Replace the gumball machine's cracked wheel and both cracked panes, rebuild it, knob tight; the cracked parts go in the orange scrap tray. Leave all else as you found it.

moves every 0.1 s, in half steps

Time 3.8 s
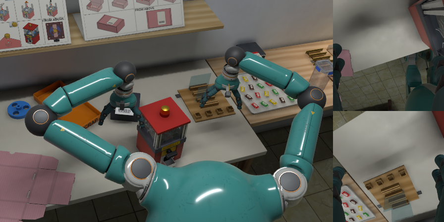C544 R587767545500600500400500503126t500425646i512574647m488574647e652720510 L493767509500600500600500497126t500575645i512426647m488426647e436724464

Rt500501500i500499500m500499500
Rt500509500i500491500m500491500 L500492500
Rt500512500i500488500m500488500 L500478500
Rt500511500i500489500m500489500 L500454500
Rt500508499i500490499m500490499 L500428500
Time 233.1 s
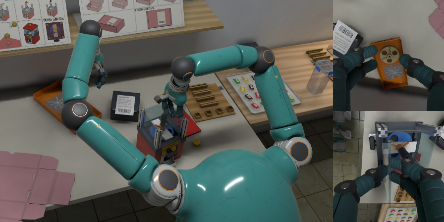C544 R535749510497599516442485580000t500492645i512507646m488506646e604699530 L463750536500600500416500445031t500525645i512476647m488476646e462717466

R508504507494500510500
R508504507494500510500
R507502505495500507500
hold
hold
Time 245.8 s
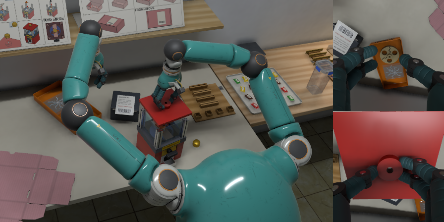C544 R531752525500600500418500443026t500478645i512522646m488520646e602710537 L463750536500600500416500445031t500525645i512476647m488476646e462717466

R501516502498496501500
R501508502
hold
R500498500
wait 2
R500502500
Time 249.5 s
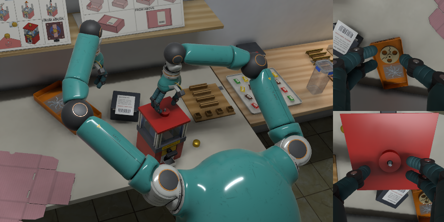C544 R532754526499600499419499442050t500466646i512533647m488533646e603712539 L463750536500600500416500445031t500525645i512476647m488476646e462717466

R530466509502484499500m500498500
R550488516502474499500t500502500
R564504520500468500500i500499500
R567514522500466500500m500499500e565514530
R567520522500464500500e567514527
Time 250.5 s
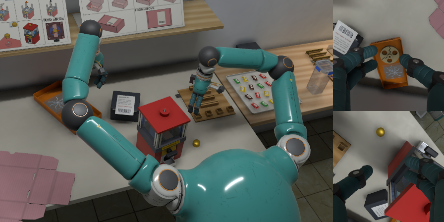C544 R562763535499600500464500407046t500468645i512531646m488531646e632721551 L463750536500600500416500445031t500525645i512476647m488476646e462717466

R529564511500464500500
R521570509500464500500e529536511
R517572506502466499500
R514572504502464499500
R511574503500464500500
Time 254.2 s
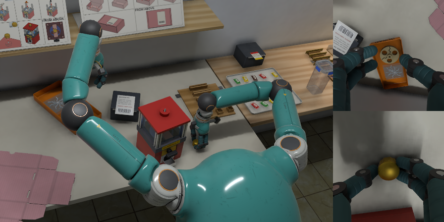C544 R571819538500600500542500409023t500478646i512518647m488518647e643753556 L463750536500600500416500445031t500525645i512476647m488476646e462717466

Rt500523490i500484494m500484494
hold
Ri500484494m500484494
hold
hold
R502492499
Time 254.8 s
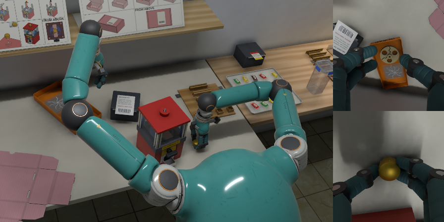C544 R571819538500600500542500409020t500480645i512518646m488518646e643753556 L463750536500600500416500445031t500525645i512476647m488476646e462717466

R502478499
R497462499501498502500
R495448498500494500500
R490432499500484500500e490456499
R483418498500474500500
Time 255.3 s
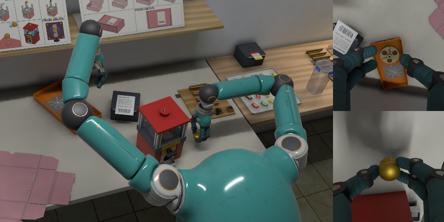C544 R570807538500600500547500412020t500480645i512518646m488518646e642746556 L463750536500600500416500445031t500525645i512476647m488476646e462717466

R479408496500468500500
R478404494500466500500
R477404497500464500500
R477404497500464500500
R476404497500466500500
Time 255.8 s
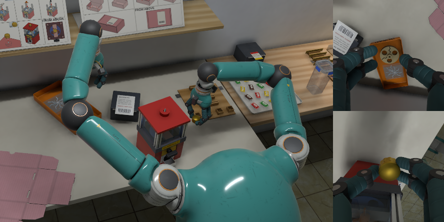C544 R563779537499600500575500434020t500480645i512518646m488518646e636734555 L463750536500600500416500445031t500525645i512476647m488476646e462717466

R471406498502466499500e464454488
R463410495502466499500e454438480
R453416490500466500500e451434474
R439430481500466500500e437450473
R428446474500466500500e423468472
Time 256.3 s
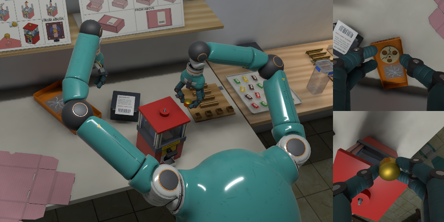C544 R550757534500600500592500462020t500480645i512518646m488518646e622719549 L463750536500600500416500445031t500525645i512476647m488476646e462717466

R421462466500466500500t500520492m500483493e416478469
R419474461500466500500
R429488464500470500500
R445500471501474502500
R468510484501480502500
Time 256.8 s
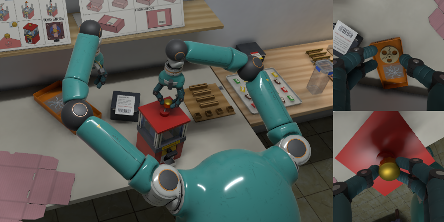C544 R532752525500600500599500489020t500480645i512518646m488518646e602717541 L463750536500600500416500445031t500525645i512476647m488476646e462717466

R488516495500484500500
R498514501
R500504500501498502500
hold
hold
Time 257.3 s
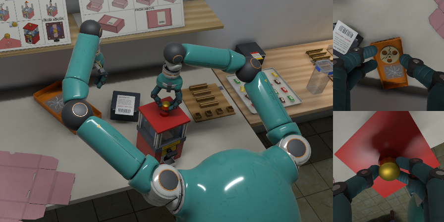C544 R531754525500600500600500495020t500480645i512518646m488518646e600718541 L463750536500600500416500445031t500525645i512476647m488476646e462717466

R500500500500498500500
R499502498500492500500
R499502498500486500500
R499502498500484500500
R497504499500486500500
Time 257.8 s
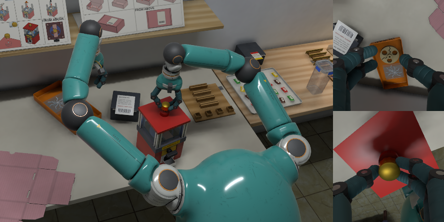C544 R531755525500600500600500505020t500480645i512518646m488518646e600719541 L463750536500600500416500445031t500525645i512476647m488476646e462717466

R497508499500492500500
R499508498
R502508499
R500510500e503498501
R498510501
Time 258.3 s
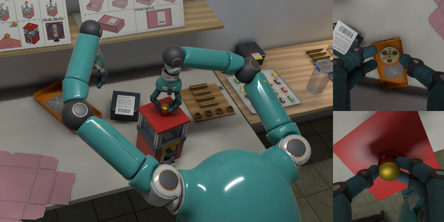C544 R531757524500600500600500507020t500480645i512518646m488518646e600720541 L463750536500600500416500445031t500525645i512476647m488476646e462717466

R498508501
hold
hold
R498502501500510500500t500519493
R498504501500524500500t500518493i500485494m500484494
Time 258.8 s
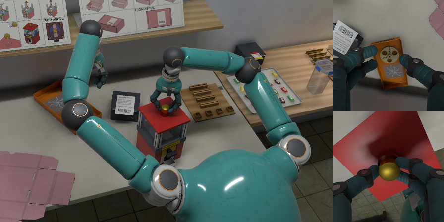C544 R531758524500600500600500502020t500480645i512518646m488518646e600720541 L463750536500600500416500445031t500525645i512476647m488476646e462717466

R499504503500544500500t500517493
R499504503500562500500t500517494i500486495m500485495
R499504503500580500500e505486497
R499504503500596500500t500516494
R499504503500602500500e507484496
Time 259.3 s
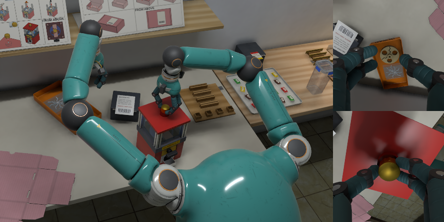C544 R531758524500600500583500444020t500480645i512517646m488518646e601717541 L463750536500600500416500445031t500525645i512476647m488476646e462717466

R499504503500602500500
R501504502500604500500e508480493
R501504502500604500500
R500504500500604500500
R500504500500604500500e507478492
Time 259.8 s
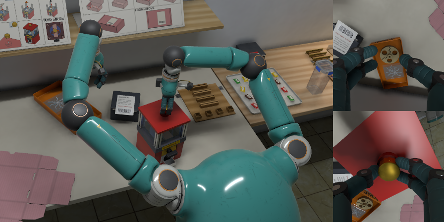C544 R531758525499600500502500400020t500480645i512517646m488517646e603712539 L463750536500600500416500445031t500525645i512476647m488476646e462717466

R500504500499604498500
R502504499499604498500i500488496m500486495e503478489
R502504499500602500500
R501504497500602500500e505478488
R501504497500604500500
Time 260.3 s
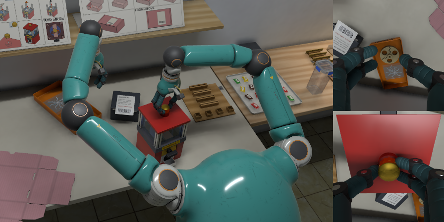C544 R531758525500600500413500450020t500480645i512517646m488517646e604706536 L463750536500600500416500445031t500525645i512476647m488476646e462717466

R501504497500604500500e503476485
R498504497499602498500
R498504497499602498500
R498504497500602500500e500494496
R498504497500602500500e500506504
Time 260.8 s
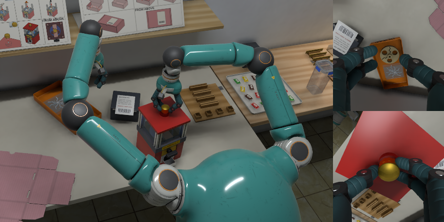C544 R531758525500600501410500543020t500480645i512517646m488517646e605701533 L463750536500600500416500445031t500525645i512476647m488476646e462717466

R498504497498602501500
R498504497500604500500e497504502
R496504497500604500500
R496504497500602500500e498504501
R496504497500602500500
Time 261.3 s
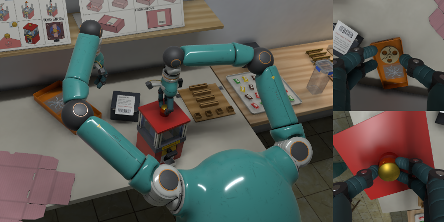C544 R531758524500600500484500599020t500480645i512517646m488517646e605702533 L463750536500600500416500445031t500525645i512476647m488476646e462717466

R495504498500602500500e497504502
R495504498500602500500
R495504498498604501500e499498498
R495504498500604500500e498498497
R496504500500600500500
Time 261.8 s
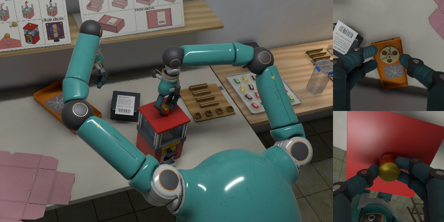C544 R531758524501600500572500569020t500480645i512517646m488518646e604701533 L463750536500600500416500445031t500525645i512476647m488476646e462717466

R496504500501588502500
R496504500501570502500
R496504500500540500500
hold
hold
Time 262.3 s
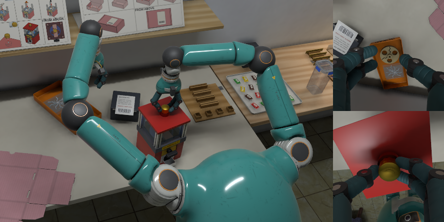C544 R531758524500600500594500534020t500480645i512517646m488518646e605699531 L463750536500600500416500445031t500525645i512476647m488476646e462717466

R498500501
hold
hold
hold
R500500500
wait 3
Rt500515494m500486495
R498502501500498500500t500507498i500494498m500493498
R496504500500490500500t500499500i500501500m500500501
R496502500500472500500t500498500i500502500m500502500
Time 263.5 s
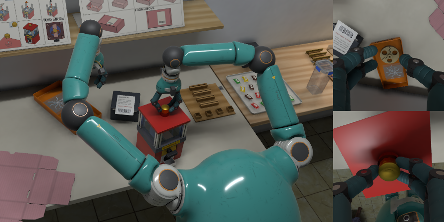C544 R531758524500600500593500537022t500479645i512518646m488519646e605699531 L463750536500600500416500445031t500525645i512476647m488476646e462717466

R498502501500452500500t500497500i500502500m500503500
R498502501500426500500t500496500i500503500m500503500
R500500500500404500500t500496500i500505500m500504500e499520514
R501498497498396501500i500504500m500504500
R502498499500396500500
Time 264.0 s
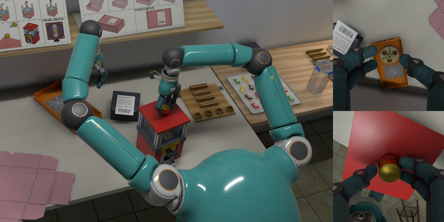C544 R531758524500600500545500589032t500474645i512524647m488523647e604704535 L463750536500600500416500445031t500525645i512476647m488476646e462717466

R501500502500394500500e496522514
R500502500500394500500
R502500499500394500500
R500500500500392500500e497522511
R501500502500392500500
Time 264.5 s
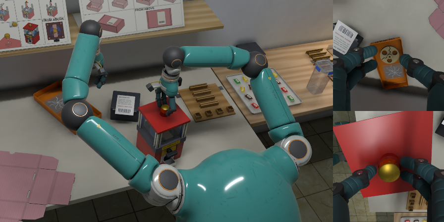C544 R531758524500600500449500586034t500474645i512525647m488525646e603711538 L463750536500600500416500445031t500525645i512476647m488476646e462717466

R501500502500394500500
R500500500500394500500e495518507
R500500500500394500500
R500500500500394500500
R501502502500394500500e494518506
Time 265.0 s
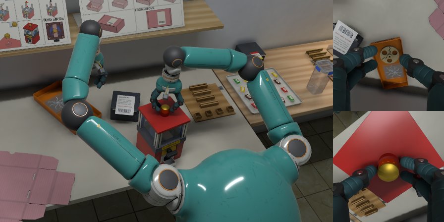C544 R531758524500600500401500513034t500474645i512525647m488525646e602717541 L463750536500600500416500445031t500525645i512476647m488476646e462717466

R500500500500394500500e497508502
R500500500500392500500e499496498
R498500501500394500500
R499500503500394500500e498504501
R500502500500394500500e499496498
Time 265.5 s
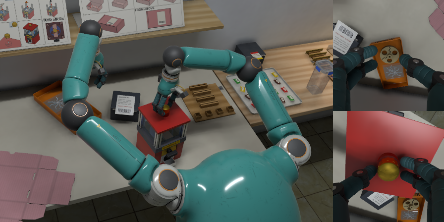C544 R531758525500600500444500417034t500474645i512525647m488525646e601718541 L463750536500600500416500445031t500525645i512476647m488476646e462717466

R500498500500392500500e501494497
R500500500500394500500
R498500501500394500500e499498498
R498500501501394502500
R500498500501394502500e498502501
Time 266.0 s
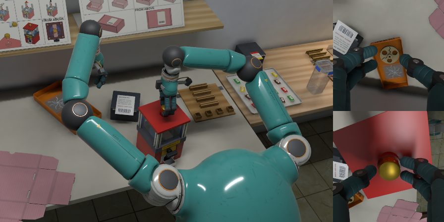C544 R531758525500600500540500408034t500474645i512525647m488525646e601718541 L463750536500600500416500445031t500525645i512476647m488476646e462717466

R499502498500392500500e501494497
R499500498500392500500
R500500500500394500500e497512504
R500500500500398500500
R500500500500410500500
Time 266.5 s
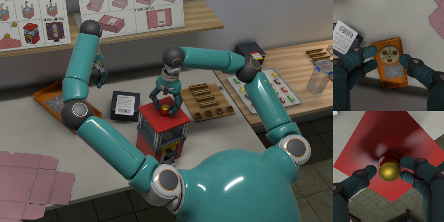C544 R531758525500600500597500475034t500474645i512525647m488525646e600720541 L463750536500600500416500445031t500525645i512476647m488476646e462717466

R500502500500430500500e497508502
R499500498500460500500
R499498498500486500500
R500500500
hold
Rt500504500i500496500m500496500
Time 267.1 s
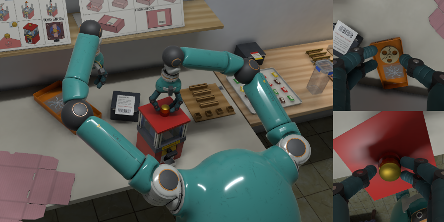C544 R531758524500600500598500518034t500474645i512525647m488525646e600721542 L463750536500600500416500445031t500525645i512476647m488476646e462717466

R500500500500504500500t500505500i500495500m500495500
R500500500500506500500t500505500
R500500500500506500500t500505500i500495500m500495500
R500500500500508500500t500505500i500495500m500495500
R500500500500510500500t500500499i500500499m500495500
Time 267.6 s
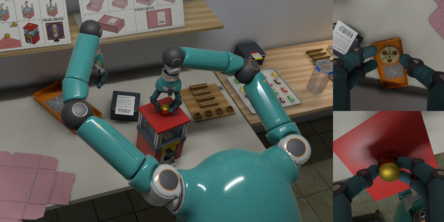C544 R531758524500600500599500514024t500479646i512520647m488520647e600721541 L463750536500600500416500445031t500525645i512476647m488476646e462717466

R500500500500518500500t500506498i500496499m500496499
R500500500500540500500t500512495i500491497m500491497
R500500500500564500500t500516494i500488496m500490495
R500500500500584500500t500512496i500491497m500492497e507482496
R499498498500598500500t500512496i500491497m500492497
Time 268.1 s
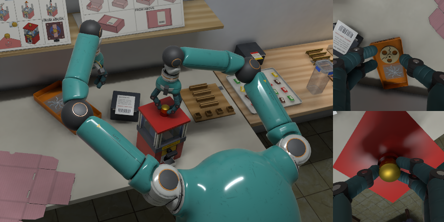C544 R531758525500600500594500467020t500481645i512519646m488518646e600719541 L463750536500600500416500445031t500525645i512476647m488476646e462717466

R499498498500602500500
R500498500500604500500t500513495i500490497m500491497e508480493
R499498498500604500500t500515495i500489497m500489497
R499498498500604500500t500516494i500488496m500488496
R499500498500602500500e507478492
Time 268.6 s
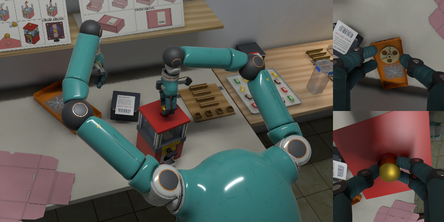C544 R531758525500600500525500403020t500481645i512518646m488518646e602714540 L463750536500600500416500445031t500525645i512476647m488476646e462717466

R499500498500604500500t500517493i500487496
R499498498500604500500m500488496
R499498498500604500500e505474488
R499500498502604499500
R496500497502604499500
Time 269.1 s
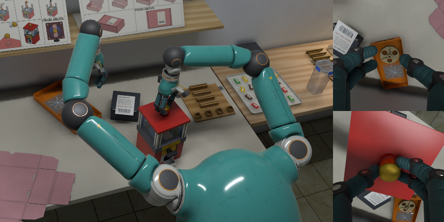C544 R531758525500600500441500419020t500481645i512518646m488518646e604708537 L463750536500600500416500445031t500525645i512476647m488476646e462717466

R497500499501604502500e504476486
R497500499501604502500
R497500499500604500500
R497500499500604500500
R497500499500602500500
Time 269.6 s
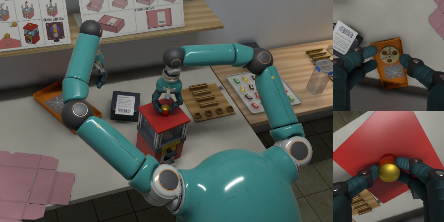C544 R531758524500600500401500513020t500481645i512518646m488517646e605702534 L463750536500600500416500445031t500525645i512476647m488476646e462717466

R497500499500604500500e499492494
R497500499500604500500e496502500
R497500499500604500500
R497500499500604500500e497500499
R497500499500604500500
